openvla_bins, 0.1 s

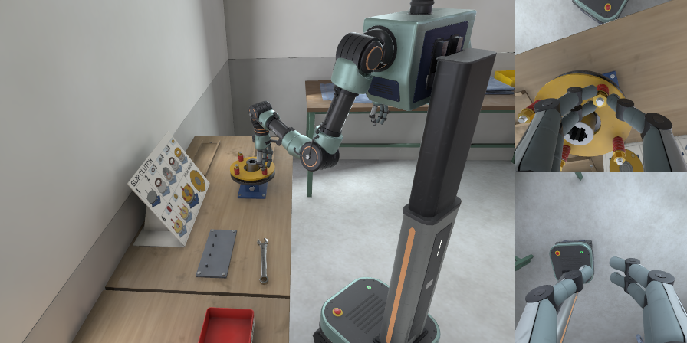R 567 -236 1674, 4 87 50, 79 -33 51, 22, tips 0 -20 145, 12 19 146, -12 19 147. L 28 -26 1445, 7 84 54, -41 52 -75, 12, tips 0 16 145, 12 -13 147, -12 -14 147. Base. Camera 1699, -4 -86 -50

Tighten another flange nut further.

128 128 128 128 128 128 44 128 128 128 128 128 128 128 128 128 128 128 128 128 128 128 0 128 130 128 128 128 128 128 126 127 128 128 128
